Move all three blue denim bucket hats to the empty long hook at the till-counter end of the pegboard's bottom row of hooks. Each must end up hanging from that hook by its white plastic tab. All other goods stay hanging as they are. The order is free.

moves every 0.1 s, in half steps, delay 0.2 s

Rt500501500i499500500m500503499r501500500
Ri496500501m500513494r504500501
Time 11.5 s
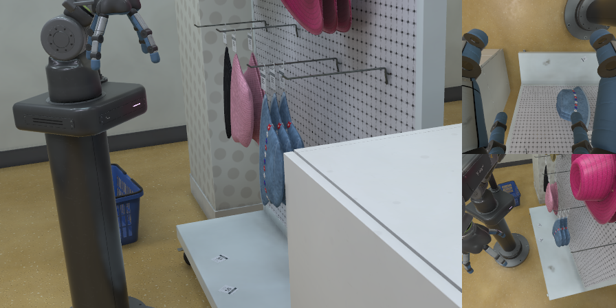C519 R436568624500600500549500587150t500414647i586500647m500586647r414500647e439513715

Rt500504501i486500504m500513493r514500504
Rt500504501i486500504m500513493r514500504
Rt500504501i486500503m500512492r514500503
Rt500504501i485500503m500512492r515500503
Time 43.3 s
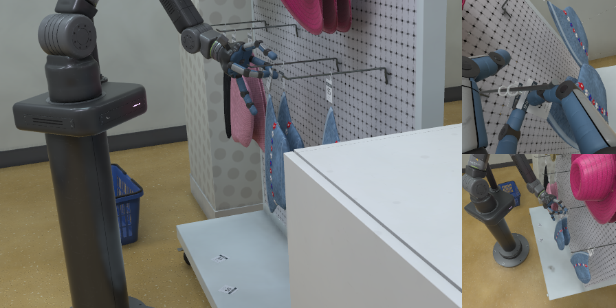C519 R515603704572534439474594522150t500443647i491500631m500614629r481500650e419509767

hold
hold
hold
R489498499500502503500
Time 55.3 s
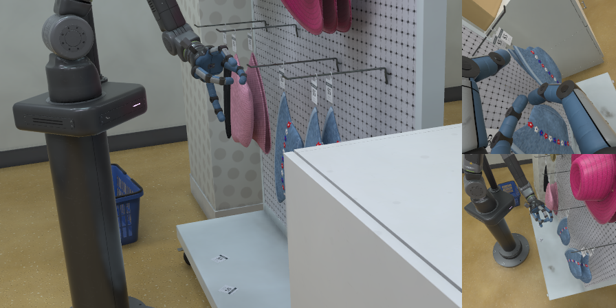C519 R490601687553534422481594529150t500443647i492501632m500613629r466500646e416498743

R506508594500490500500e472516572
R548506569500482500500e485526572
R587504541500476500500e500538576
R614500526500472500500e516544566
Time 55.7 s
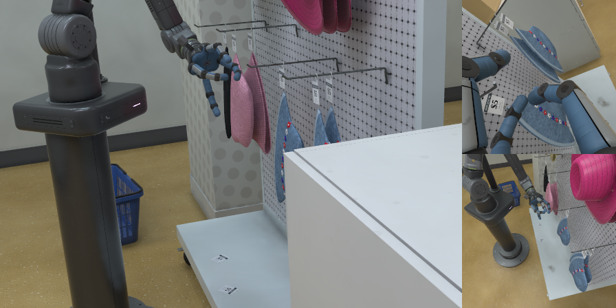C519 R487602705553534422481594528150t500443647i492501632m500613629r466500646e411500757

R617498518500472500500e528538544
R607498514500474500500e534530522
R586500510500478500500
R562500508500484500500
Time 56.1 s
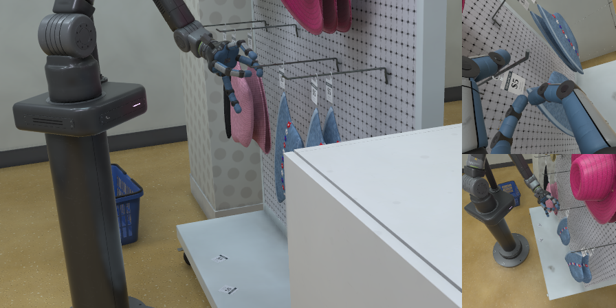C519 R505603711564534431477594525150t500443647i492501632m500613629r466500646e413507769

R539500505500490500500
hold
hold
hold
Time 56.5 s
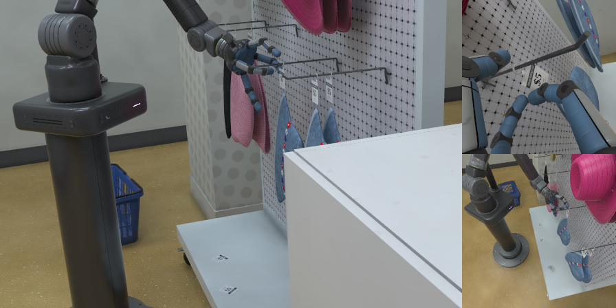C519 R518603713571534438474594522150t500443647i492501632m500613629r466500646e418511770

hold
hold
hold
R501500489500498500500
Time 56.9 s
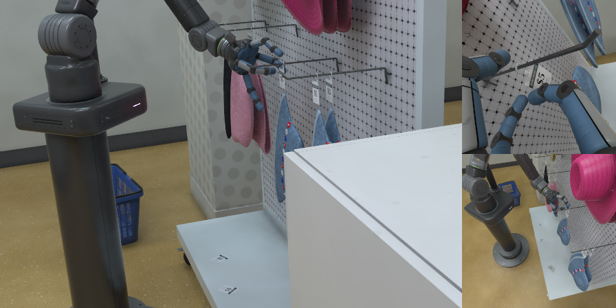C519 R519603713572534439474594522150t500443647i492501632m500613629r466500646e419511770

R501500479
R504500469500498500500
R507500470
R511500471
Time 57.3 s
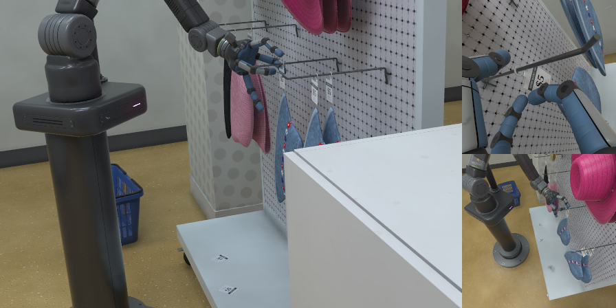C519 R519603712572534439474594522150t500443647i492501632m500613629r466500646e419511769

R509500475
R505500484
hold
hold
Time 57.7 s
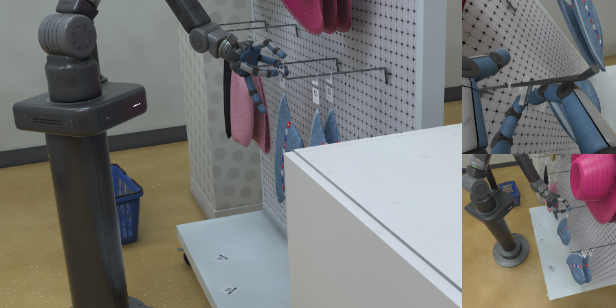C519 R521603706572534440474594522150t500443647i492501632m500613629r466500646e422511768

hold
Rr504500500
Rr506500501
hold
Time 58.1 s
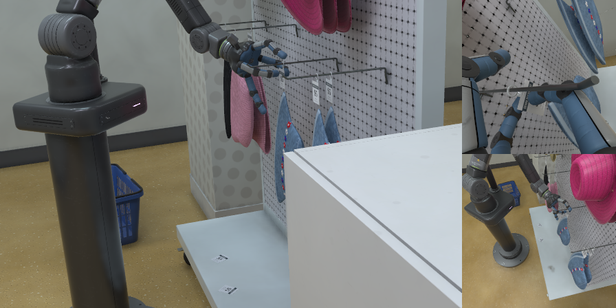C519 R521603705572534440474594522150t500443647i492501632m500613629r466500646e422511767

Rr506500501
Rr506500501
Rr506500501
Rr506500501
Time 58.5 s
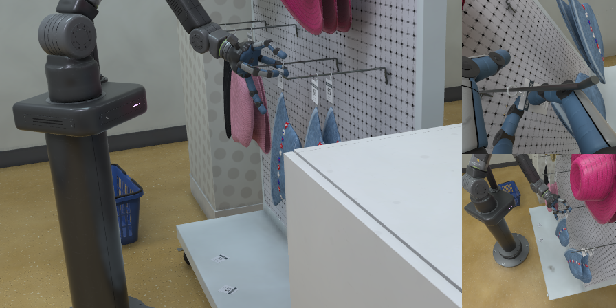C519 R521603706572534440474594522150t500443647i492501632m500613629r472500648e422511767

Rr506500501
Rr506500500
Rr506500500
Ri500499500r507501500
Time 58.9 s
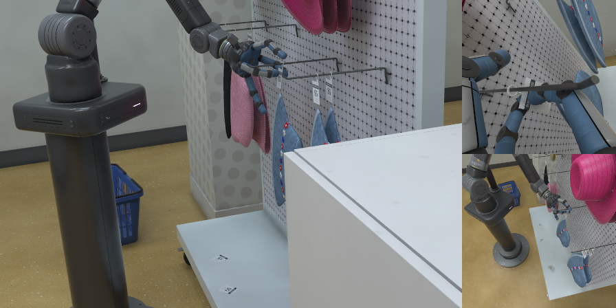C519 R521603706572534440474594522150t500443647i492501632m500613629r477500650e422511767

Rr507501499
hold
Ri500499500
hold
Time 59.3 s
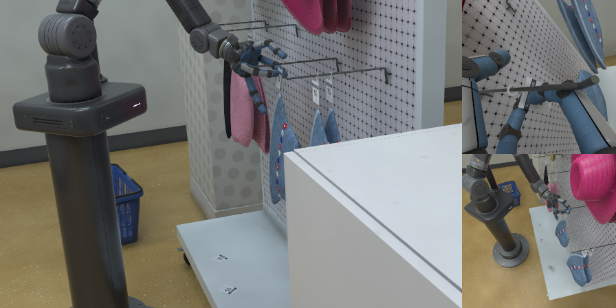C519 R521603706572534440474594522150t500443647i492500632m500613629r481500651e422511767

hold
R494500499i498499499
R483496498500502503500
R467496493498504504500
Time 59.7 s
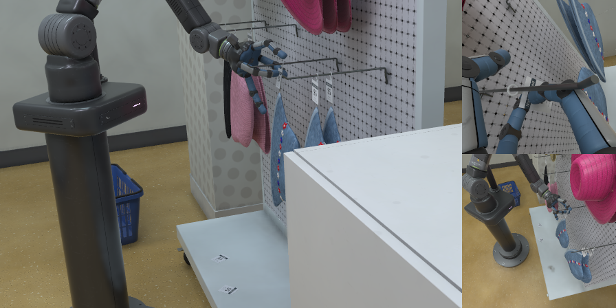C519 R521603706572534440474594522150t500443647i493500632m500613629r481500651e422511767

R453494488499508506500
R442496484498510507500e469480496
R437496483499512508500e466480496
R439498486496510508500
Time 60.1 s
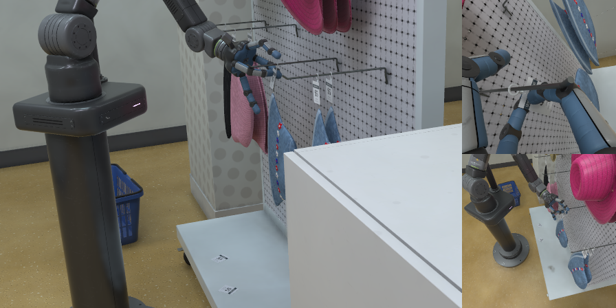C519 R516602705570535438472594522150t500443647i492499632m500613629r481501651e419509766

R445496487496510508500
R456498488498508507500
R464498490499508506500
R471496492498506504500
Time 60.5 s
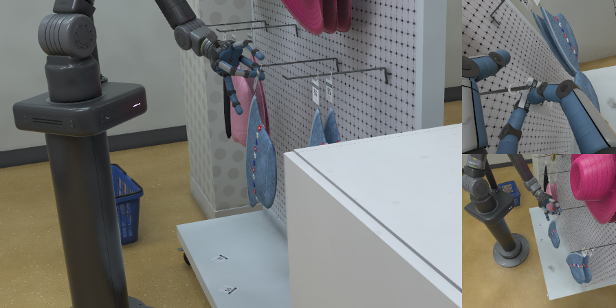C519 R505602702565537433469593522150t500443647i492499632m500613629r481501651e413505765

R475492494
R480486493498502501500
R481484495
R478484491500504500500
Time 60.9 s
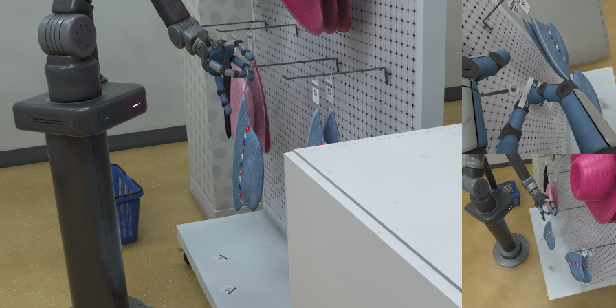C519 R499601700561538431468592522150t500443647i492499632m500613629r481501651e410503763

R479484489500506500500
R476484475498512501500
R470484460497518500500
R477484440498516501500
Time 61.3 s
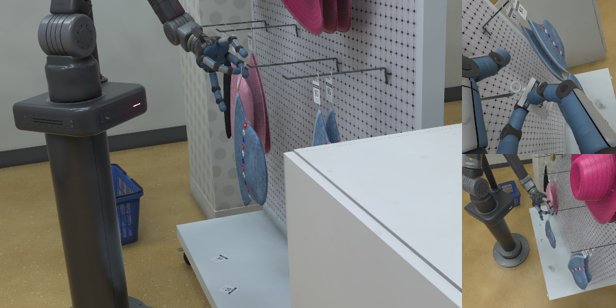C519 R495598699559538429468592523150t500443647i492499632m500613629r481501651e407499759

R490482422500506503500
R509482403499492506500e508488458
R522482387500480507500e513488447
R527482381500476507500
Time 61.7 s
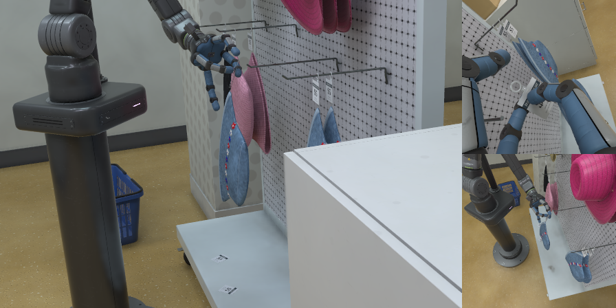C519 R491595689553538424469592525150t500443647i492499632m500613629r481501651e406497754

R530482381503474508500
R526484396502476506500
R517488427501482504500
R511492459500490503500
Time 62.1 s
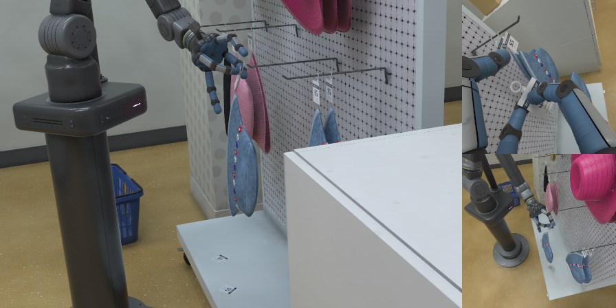C519 R495592668561541432462590521150t500443647i492499632m500613629r481501651e409495744

R506496478501494502500
R507496482501496502500
R504496482500496500500
R505496484500496500500
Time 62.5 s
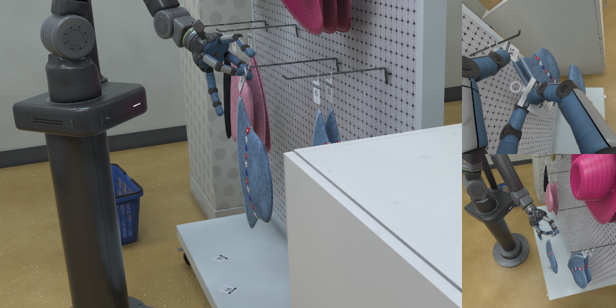C519 R498590658565543437458589518150t500443647i492499632m500613629r481501651e411495736

R505498484501496502500
R505502484501496502500e500498477
R505502484501496502500e495496464
R504498482501496502500e486494455
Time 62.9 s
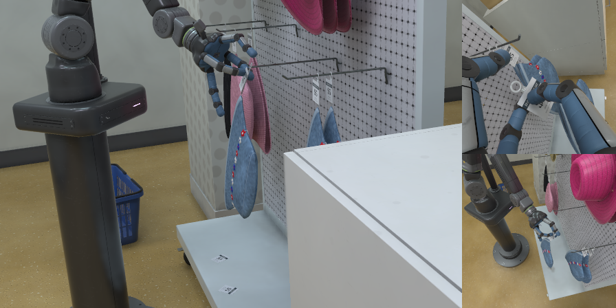C519 R499590655566544439457589518150t500443647i492499632m500613629r481501651e411495734

R505494481500494503500e482494453
R504498482e483494452
R504498482501496502500e483496452
R504494482500496500500e480498455
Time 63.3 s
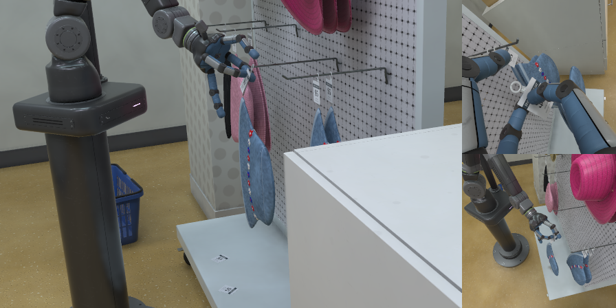C519 R500590652567545441456588517150t500443647i492499632m500613629r481501651e409494727

R507492480500496500500e482498456
R509496478500496500500e486502455
R509498475501496502500e486502455
R509500475500496503500e489504456
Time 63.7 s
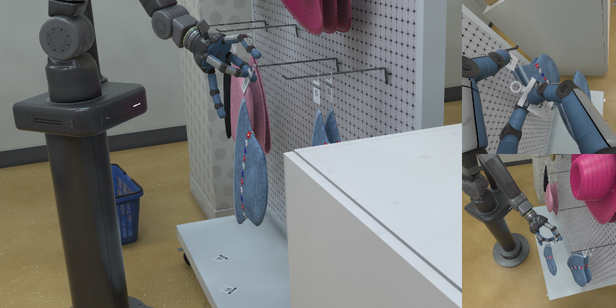C519 R501589649568545443455588515150t500443647i492499632m500613629r481501651e406493719

R509498475500496503500e487504457
R509498478e488506459
R507498477500496500500e487506460
R511498471500496500500e492508460
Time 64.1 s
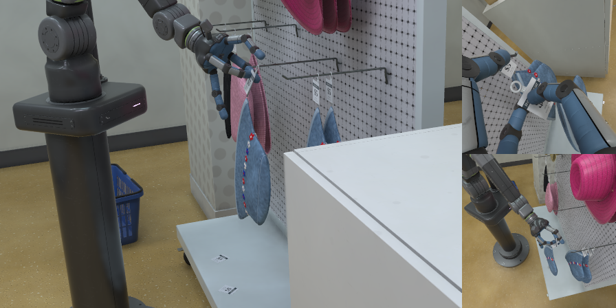C519 R503589644569546444453587514150t500443647i492499632m500613629r481501651e404494711

R520502457500496503500e503514455
R529506445e513520452
R528508448501498504500e516520455
R521506461500500503500e510518464
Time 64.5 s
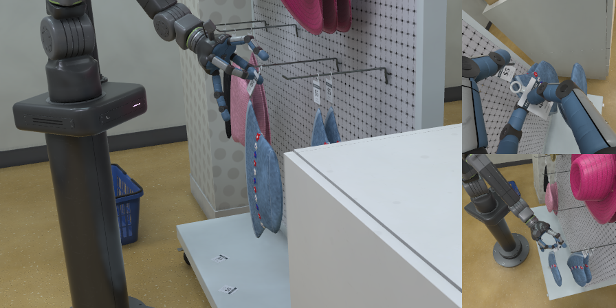C519 R505589639570547446452587513150t500443647i492499632m500613629r481501651e403495704

R510502477e503510478
hold
R500500497
hold
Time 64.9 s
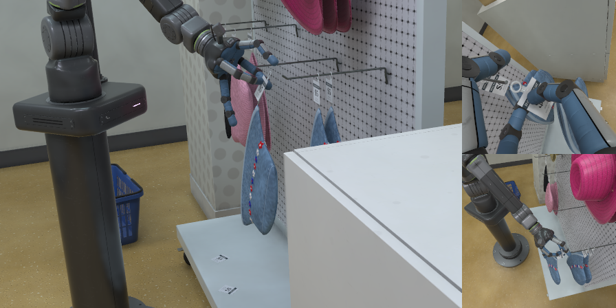C519 R509590631569548446451586513150t500443647i492499632m500613629r481501651e405499697

hold
hold
hold
hold
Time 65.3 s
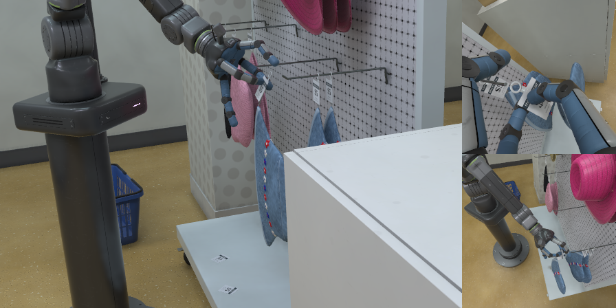C519 R509590631569548446451586513150t500443647i492499632m500613629r481501651e405499696

hold
hold
R503500500
R511498501
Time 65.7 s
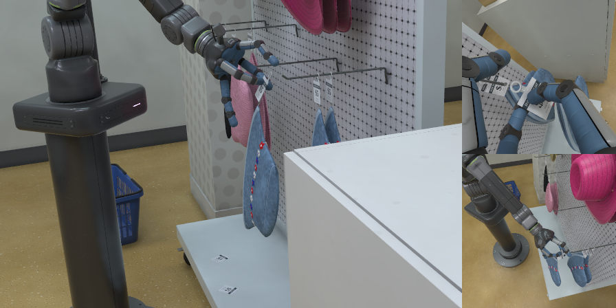C519 R509590631569548446451586513150t500443647i492499632m500613629r481501651e405499696

R521498504
R526498505e510506493
R525500506e510508490
R521504504e509508488
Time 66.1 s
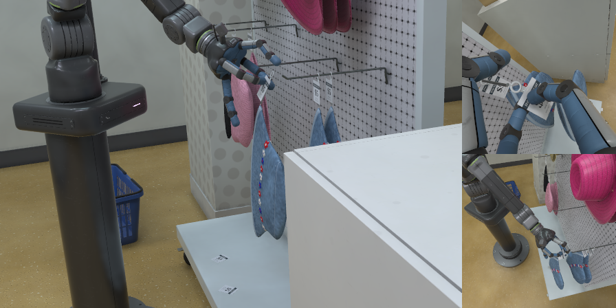C519 R510590631569548446451586513150t500443647i492499632m500613629r481501651e406499696

R516508505
R516510505
R514512505
R516514505500500497500
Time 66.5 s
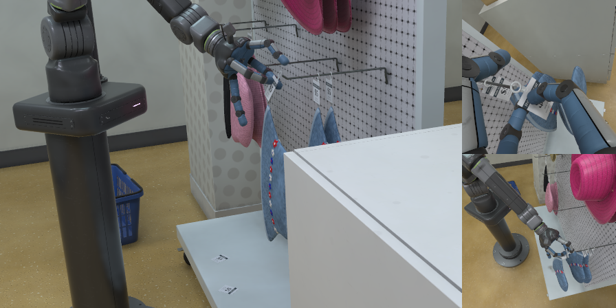C519 R515591632569548446451586513150t500443647i492499632m500613629r481501651e408501694

R518516507502502493500
R522514506506502485500
R523510507509504478500
R523510507511504471500
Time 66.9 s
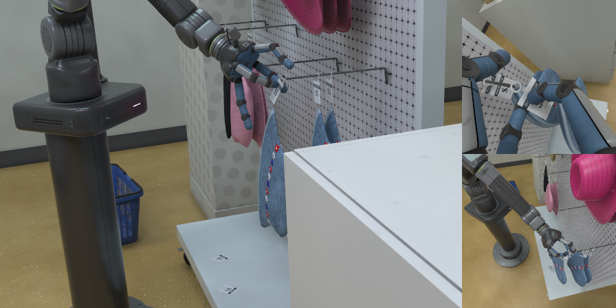C519 R517593633570547446452587514150t500443647i492499632m500613629r481501651e410503692

R523510510511504471500e492536440
R520512510512502473500e478548419
R519512508510502477500e459568398
R516510508509502478500i500501500e442598375
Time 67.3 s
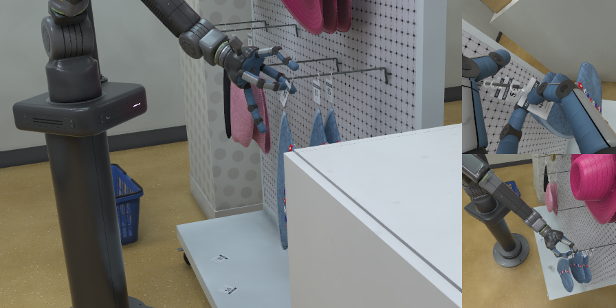C519 R522595635575539447466592520150t500443647i492499632m500613629r481501651e411507685

R518504507507502480500i500503500e435624369
R516500505505502484500i500504500e437642382
R514498502504502489500i500504500e453622415
R509498498i499503499e475576454
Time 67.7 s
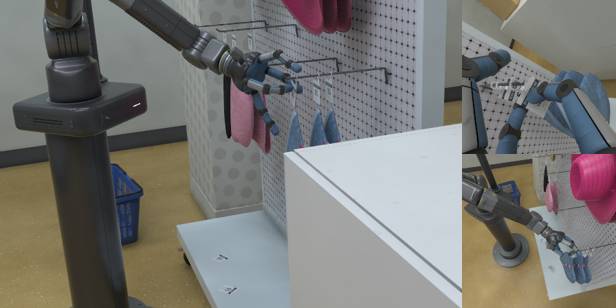C519 R525597636579532447479594526150t500443647i492499632m500613629r481499651e402523664

Ri498500499
hold
hold
hold
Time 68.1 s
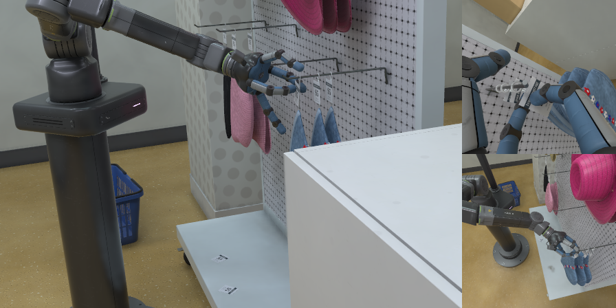C519 R527596636580529447484595528150t500443647i492503632m500613629r481502651e396538654

hold
hold
hold
hold
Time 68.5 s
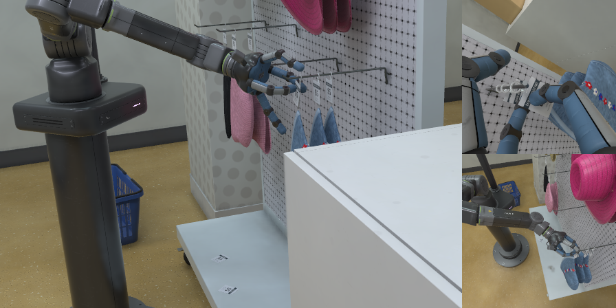C519 R527596636580529447484595528150t500443647i492503632m500613629r481502651e396538654

Ri506500506r493500501
Ri510500507r494500500
Ri507500504r494500500
R498502501i507499502r494500500
